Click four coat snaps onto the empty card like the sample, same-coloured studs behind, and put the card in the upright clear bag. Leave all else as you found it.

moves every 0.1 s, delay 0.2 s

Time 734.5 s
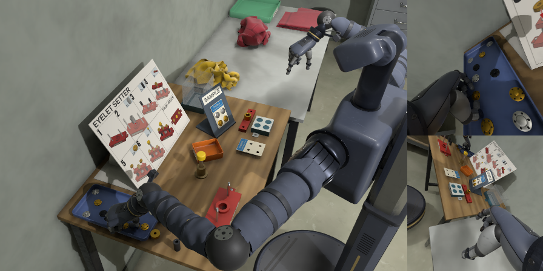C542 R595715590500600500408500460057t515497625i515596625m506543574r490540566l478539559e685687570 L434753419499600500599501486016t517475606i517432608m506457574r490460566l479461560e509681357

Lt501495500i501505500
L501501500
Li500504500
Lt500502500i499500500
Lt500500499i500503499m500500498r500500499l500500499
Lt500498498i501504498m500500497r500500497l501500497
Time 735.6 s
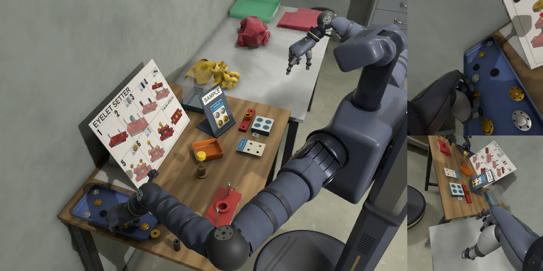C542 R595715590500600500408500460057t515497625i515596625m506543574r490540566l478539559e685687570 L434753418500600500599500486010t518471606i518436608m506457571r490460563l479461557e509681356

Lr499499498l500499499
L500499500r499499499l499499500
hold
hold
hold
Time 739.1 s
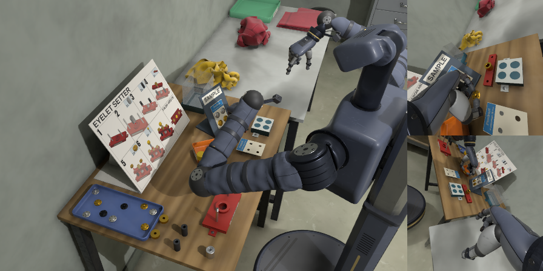C542 R595715590500600500408500460057t515497625i515596625m506543574r490540566l478539559e685687570 L532735521500600500530500405010t518471606i518436608m506456568r490458560l478460555e497719436

L530515523m500499498r500500499l501499499e517505527
L521513517t500497499i501505498r500500498l500499498
L510511509m500500497r500499497
L504510502m500500497l500499498
L500507499t500499499i501503499m500500499l501500499
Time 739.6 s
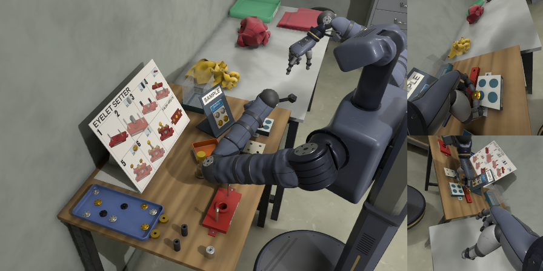C542 R595715590500600500408500460057t515497625i515596625m506543574r490540566l478539559e685687570 L549744535500600500524500403010t517471607i518436608m506456566r490458559l478459553e506722452

Li500503499m500500501r500500501l501500501
L500501500m500500503r500501502l501501502
L500501500
hold
hold
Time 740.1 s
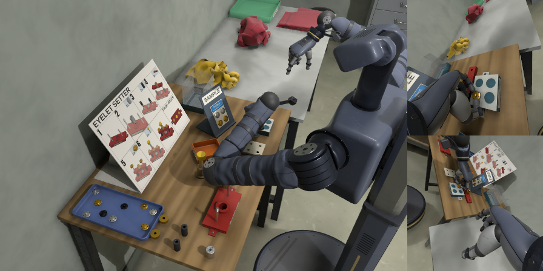C542 R595715590500600500408500460057t515497625i515596625m506543574r490540566l478539559e685687570 L550746536500600501524501403010t517471607i518436608m506456566r490458559l479459554e507724452

hold
L498502501
L497504502
L498504501499500500500
L499502500
hold
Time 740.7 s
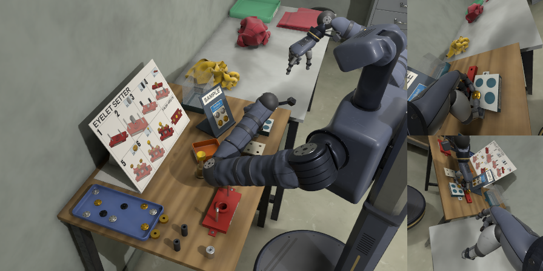C542 R595715590500600500408500460057t515497625i515596625m506543574r490540566l478539559e685687570 L549747536500600500524500403010t517471607i518436608m506456567r490458559l479460554e507725451

hold
L500500500500498500500i500501499
L500500500500496500500t499500500i500501500
L500499500t500502500i500498500
L500497500t500504501i500497500
L500493500t500505500i499494500m500500501r500500501
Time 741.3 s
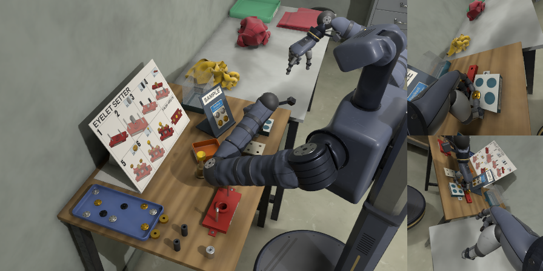C542 R595715590500600500408500460057t515497625i515596625m506543574r490540566l478539559e685687570 L549748536500600500527500404010t517471607i518436608m506456567r490458559l479460554e507725452

L498490498t498512502i498487500m500501504r500500502l500501502
L489489490t497515509i498480512m500501505r500500503l500501504
L478488480500499500500t498517515i498482517m500500505r500499503l500501504
L468486472499496499500t501513514r500500502l500500503
L463484467498495498500t503507508i500496506m500500502r500500502
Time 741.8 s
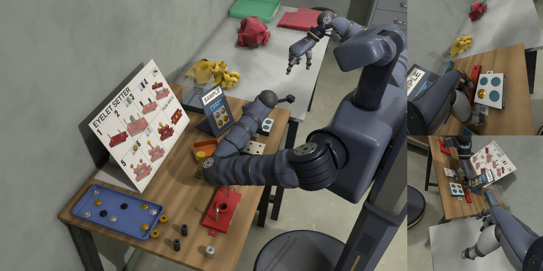C542 R595715590500600500408500460057t515497625i515596625m506543574r490540566l478539559e685687570 L546743533500600500527500404033t515486613i515418615m506457571r490459562l479461557e506723451

L461483466497494498500t501503503i500498501l500500501
L462484466497494499500t500501501m500500501e481486464
L462484467497494499500r500501501
L461483467498494499500t499501500
L461483466498494498500t499501500r500501501
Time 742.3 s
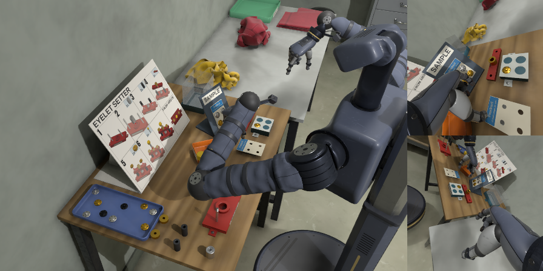C542 R595715590500600500408500460057t515497625i515596625m506543574r490540566l478539559e685687570 L526735515503600497537496407048t516496624i515410625m506457574r490458564l478461559e496719433

L461483466497494498500r500501501
L462484466497495499500
L461484466497494499500
L461485466497494498500
L461486466497494498500
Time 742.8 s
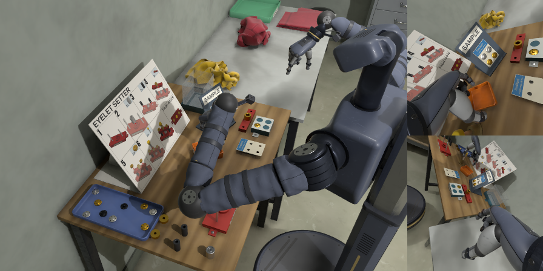C542 R595715590500600500408500460057t515497625i515596625m506543574r490540566l478539559e685687570 L505726497506600493547491412049t515497624i515409625m506456574r490460566l478461559e490711411

L461488465497494499500i500500501
L460490465498494499500
L460491465498494499500
L460493465497494499500
L460497465497494499500e508484471
